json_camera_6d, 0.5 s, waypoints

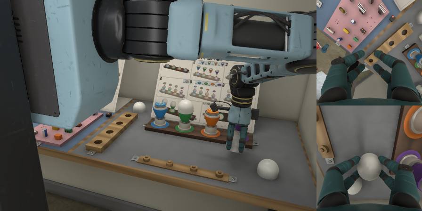R 247 120 823, -1 92 38, 33 -36 87, 37, tips 19 -26 129, 19 27 130, -19 27 130, -19 -27 130. L -262 -82 904, -1 92 38, 91 -15 39, 19, tips 19 18 131, 19 -18 131, -19 -18 131, -19 18 131. Base. Camera 469, 1 -93 -38
{"right": {"position": [0.247, 0.120, 0.823], "rotation": [-0.943, -0.135, 0.303, 0.331, -0.357, 0.873], "gripper": 0.037, "thumb": [0.019, -0.026, 0.129], "index": [0.019, 0.027, 0.130], "middle": [-0.019, 0.027, 0.130], "ring": [-0.019, -0.027, 0.130]}, "left": {"position": [-0.262, -0.082, 0.904], "rotation": [-0.421, -0.350, 0.837, 0.907, -0.151, 0.394], "gripper": 0.019, "thumb": [0.019, 0.018, 0.131], "index": [0.019, -0.018, 0.131], "middle": [-0.019, -0.018, 0.131], "ring": [-0.019, 0.018, 0.131]}, "base": [0.000, 0.000, 0.000]}

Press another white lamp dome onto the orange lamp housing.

{"right": {"position": [0.221, 0.011, 0.856], "rotation": [-0.943, -0.135, 0.303, 0.331, -0.353, 0.875], "gripper": 0.023, "thumb": [0.018, -0.011, 0.125], "index": [0.019, 0.001, 0.121], "middle": [-0.019, 0.001, 0.121], "ring": [-0.019, -0.002, 0.121]}, "left": {"position": [-0.262, -0.082, 0.904], "rotation": [-0.421, -0.351, 0.836, 0.907, -0.152, 0.393], "gripper": 0.019, "thumb": [0.019, 0.018, 0.131], "index": [0.019, -0.018, 0.131], "middle": [-0.019, -0.018, 0.130], "ring": [-0.019, 0.018, 0.131]}, "base": [0.000, 0.000, 0.000]}
